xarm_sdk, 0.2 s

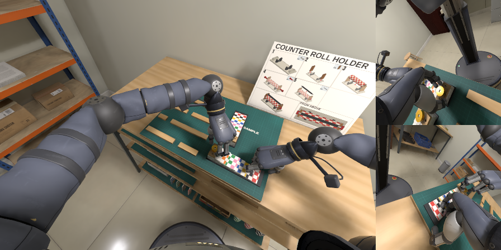R 323 -274 25, 0 2 -100, 8 100 2, 34, tips 15 13 110, 15 80 110, 7 43 74, -10 40 66, -21 39 60. L 411 -121 71, 1 1 -100, 93 36 1, 36, tips 15 -21 124, 24 -72 125, 7 -72 126, -10 -40 61, -22 -40 55. Base. Head -3 51. Camera 125 -3 561, 63 -4 -78, -6 -100 0
right.set_servo_cartesian([323.3, -273.6, 24.7, 179.0, 0.0, 175.3])
right.set_gripper_position(298)
right.move_thumb(15.4, 13.1, 109.8)
right.move_index(15.2, 80.1, 110.3)
right.move_middle(6.5, 43.4, 74.0)
right.move_ring(-9.8, 40.3, 66.2)
right.move_little(-21.1, 38.9, 59.7)
left.set_servo_cartesian([411.0, -121.2, 70.6, 179.5, -0.2, 111.3])
left.set_gripper_position(316)
left.move_thumb(15.1, -21.4, 124.3)
left.move_index(23.9, -71.7, 125.2)
left.move_middle(6.7, -72.3, 125.5)
left.move_ring(-9.5, -40.2, 61.4)
left.move_little(-21.9, -40.0, 55.0)
base.move(0.0, 0.0, 0.0)
head.move(-3.4, 51.1)

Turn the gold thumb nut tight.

right.set_servo_cartesian([323.0, -275.9, 18.8, 179.9, -0.1, 175.3])
right.set_gripper_position(319)
right.move_thumb(15.4, 13.2, 109.8)
right.move_index(14.2, 83.9, 112.9)
right.move_middle(6.6, 43.4, 74.2)
right.move_ring(-9.9, 39.8, 65.6)
right.move_little(-20.8, 38.8, 59.8)
left.set_servo_cartesian([411.0, -121.5, 69.2, 179.8, 0.2, 137.8])
left.set_gripper_position(318)
left.move_thumb(15.4, -20.9, 124.3)
left.move_index(23.9, -72.1, 125.1)
left.move_middle(6.8, -72.6, 125.5)
left.move_ring(-9.5, -40.2, 63.4)
left.move_little(-21.5, -39.9, 56.5)
